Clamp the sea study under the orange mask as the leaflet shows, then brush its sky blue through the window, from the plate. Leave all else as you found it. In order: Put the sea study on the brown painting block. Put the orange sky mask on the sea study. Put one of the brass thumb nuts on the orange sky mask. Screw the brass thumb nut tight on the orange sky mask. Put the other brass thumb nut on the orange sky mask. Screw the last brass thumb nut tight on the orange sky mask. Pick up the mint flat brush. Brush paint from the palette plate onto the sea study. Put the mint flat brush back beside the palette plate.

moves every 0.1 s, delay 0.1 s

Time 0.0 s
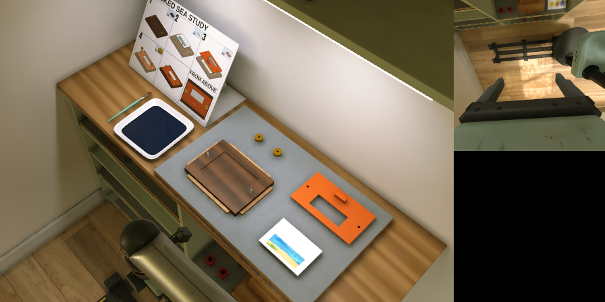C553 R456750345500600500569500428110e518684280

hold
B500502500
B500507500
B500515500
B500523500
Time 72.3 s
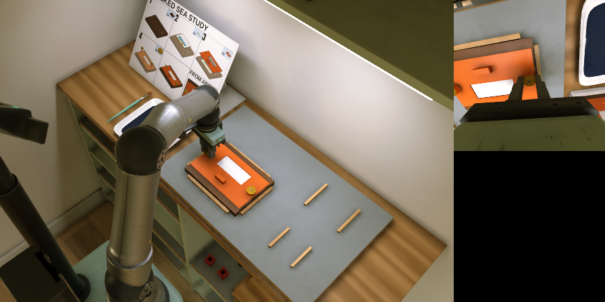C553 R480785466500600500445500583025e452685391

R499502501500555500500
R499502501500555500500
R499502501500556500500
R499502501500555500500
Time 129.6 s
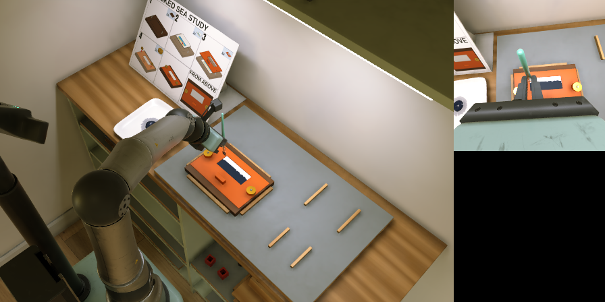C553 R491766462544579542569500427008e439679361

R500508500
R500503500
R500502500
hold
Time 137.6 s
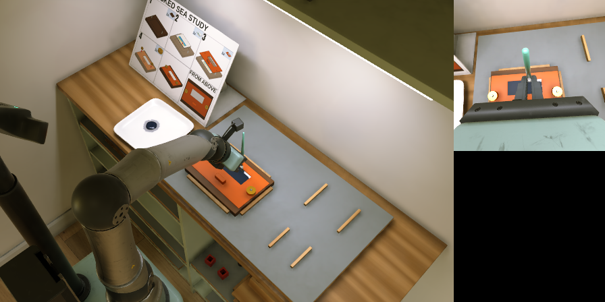C553 R505770450544579543569501427008e439679358

R511501490
R508500492e504500496
R504493495
R499486501
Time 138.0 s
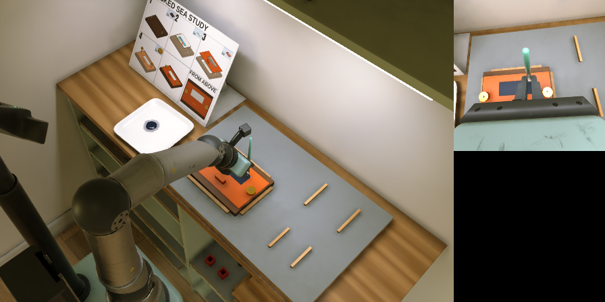C553 R510770445544579542569501427008e440679355

R486484508
R474487514
R474492513
R481496510
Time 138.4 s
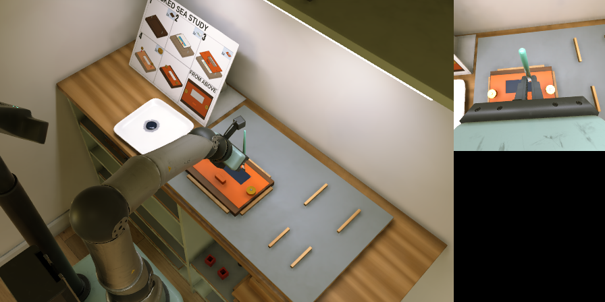C553 R504764448544579542569500427008e439679352

R488498506
R494499503
R498500501
hold
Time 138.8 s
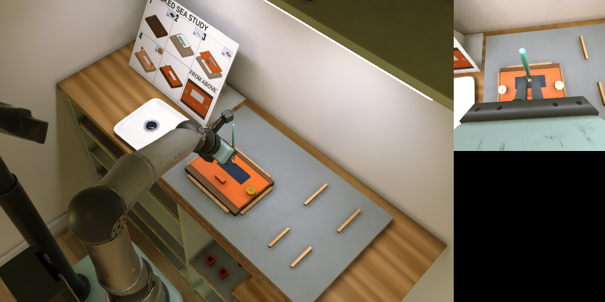C553 R498763451544579542568500427008e438679351

hold
hold
hold
R494498506497496496500
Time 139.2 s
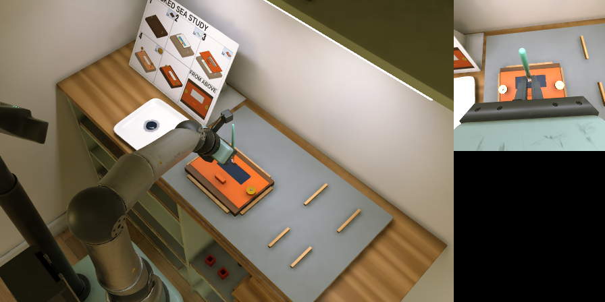C553 R498763451544579542569500427008e438679351

R487496512493490492500
R478493521487483488500
R470491528482477484500
R462492536478472479500
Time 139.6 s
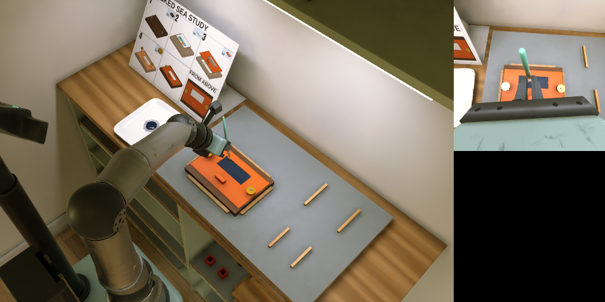C553 R493761456547579540578485439008e438679354

R458493540476468476500
R457501542475466475500
R457509542475466476500
R457514542475466476500
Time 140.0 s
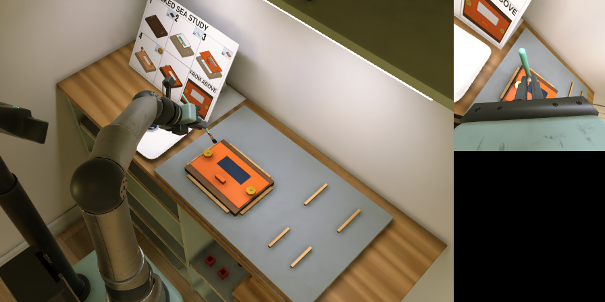C553 R475759473556574537581443492008e436679369

R457517542475466475500
R456519543475466475500e482513547
R456519543475465475500
R455519543475465475500
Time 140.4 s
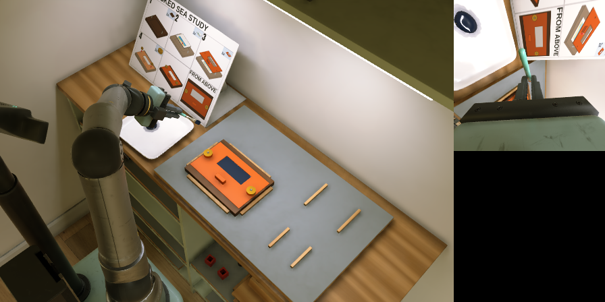C553 R456766491563567540544427552008e430683390

R457519542475466476500
R455519543475466476500
R455519542475466476500
R459519540477468477500
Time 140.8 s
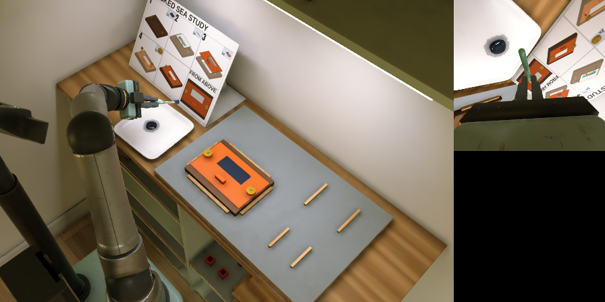C553 R433776512563559550474455586008e420695412

R464517535480472480500
R471516527484478485500
R480516519489484489500
R488519512493490493500
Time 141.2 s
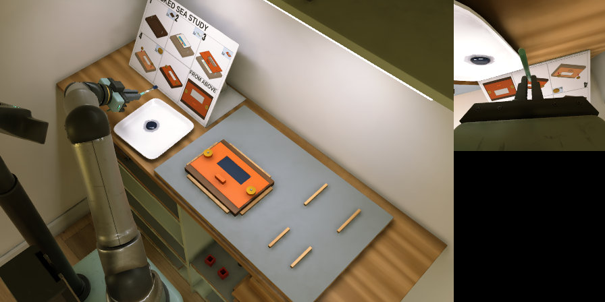C553 R419783525559558556437489577008e416702421

R492522507496494496500
R496523504498496498500
R499521501
R500514500
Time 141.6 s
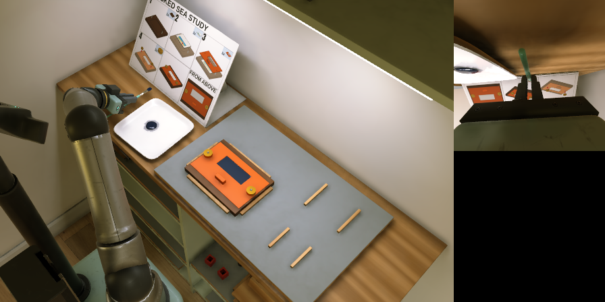C553 R415792529557557559429500570008e414708427

R500508500
hold
hold
hold
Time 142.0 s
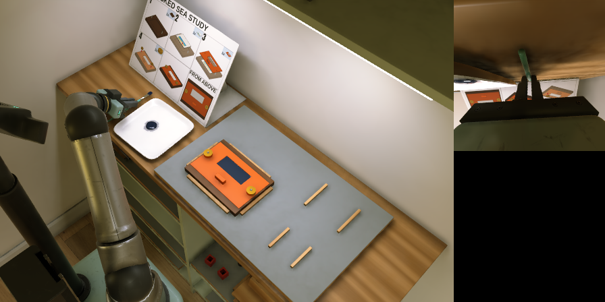C553 R415796529557557559428500570008e413709428

R500500500500500500518
hold
hold
hold
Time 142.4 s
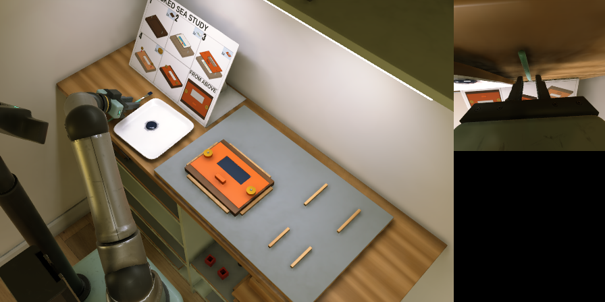C553 R415796529557557559428500570026e413709428

R500494500
R500485500
R499471499500500500540
R497458497500500500540
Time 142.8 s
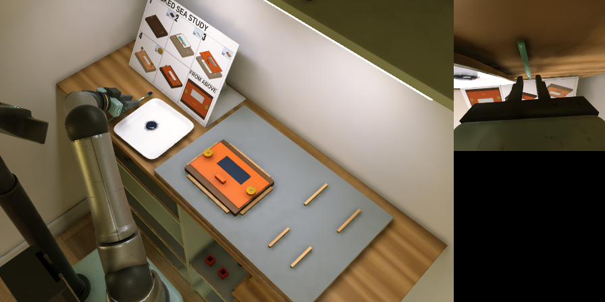C553 R415793529557557559428500570026e413708427

R494450494500500500540
R492448491500500500540
R490454490500500500530
R492465491
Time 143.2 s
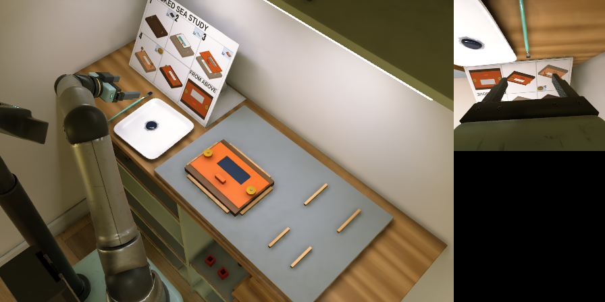C553 R413773526557557559428500569106e416700419

R495477495
R497487498
R498495499
hold
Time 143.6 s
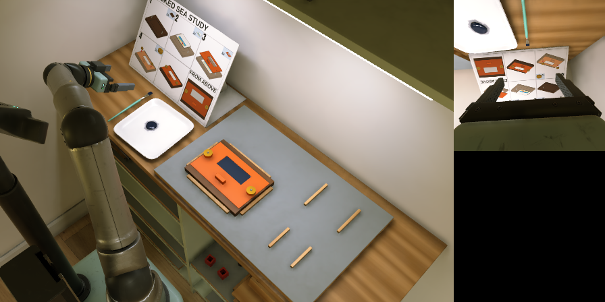C553 R410761524557557559428500570110e417697414

hold
hold
hold
hold
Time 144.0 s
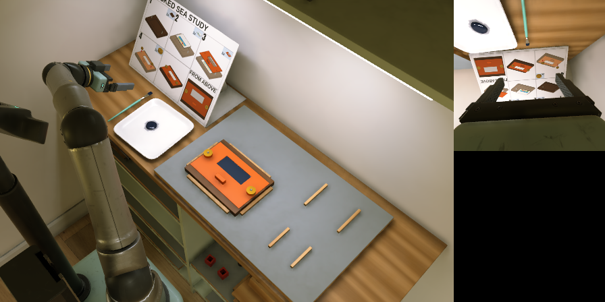C553 R410761524557557559428500570110e417697414

hold
hold
hold
hold
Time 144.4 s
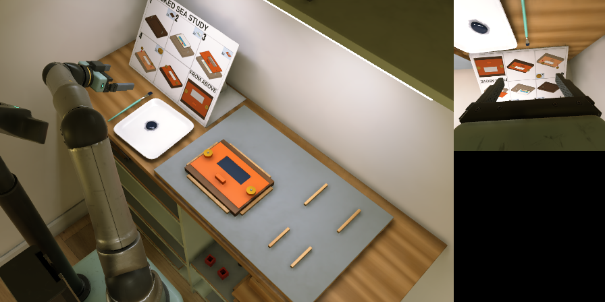C553 R410761524557557559428500570110e417697414

hold
hold
hold
hold
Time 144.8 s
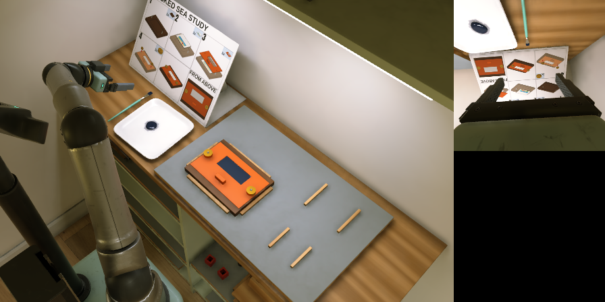C553 R410761524557557559428500570110e417697414

hold
hold
hold
hold
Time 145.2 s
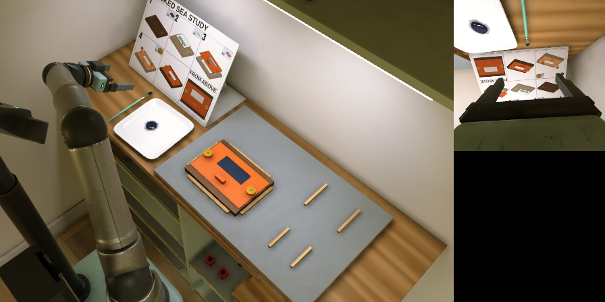C553 R410761524557557559428500570110e417697414

done
